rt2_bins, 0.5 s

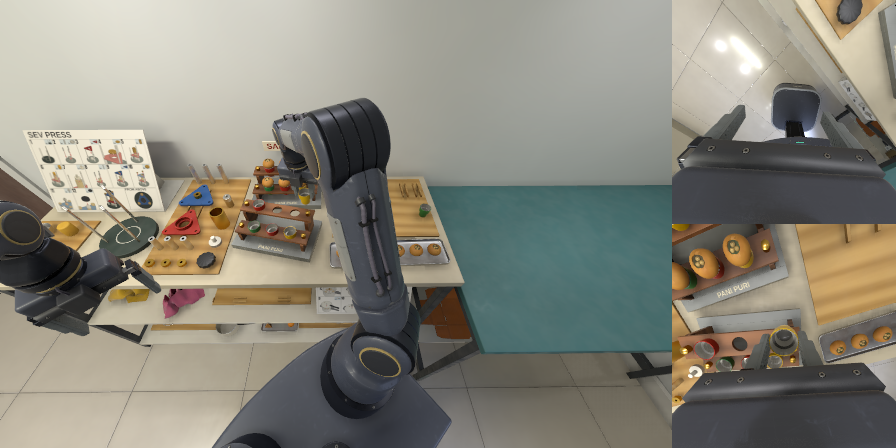R 514 -339 178, 8 -11 -99, -80 -60 0, 39. L 420 148 250, 0 0 -100, 0 -100 0, 110. Base. Head -41 50. Camera 31 -51 687, 48 -42 -77, -66 -75 0

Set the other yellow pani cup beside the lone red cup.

0 170 186 121 128 129 128 169 128 128 128 128 128 128 0 128 128 128 128 128
